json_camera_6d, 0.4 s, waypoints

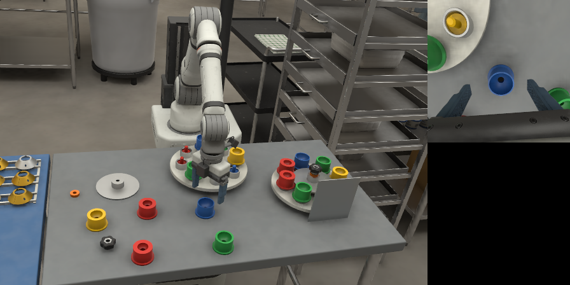R -17 148 1359, -9 84 53, 74 41 -53, 94. Base. Camera 912, 10 -85 -52
{"arm": {"position": [-0.017, 0.148, 1.359], "rotation": [0.665, -0.343, 0.663, 0.741, 0.412, -0.530], "gripper": 0.094}, "base": [0.000, 0.000, 0.000]}

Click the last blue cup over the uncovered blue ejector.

{"arm": {"position": [-0.023, 0.166, 1.360], "rotation": [0.665, -0.338, 0.666, 0.741, 0.410, -0.532], "gripper": 0.094}, "base": [0.000, 0.000, 0.000]}
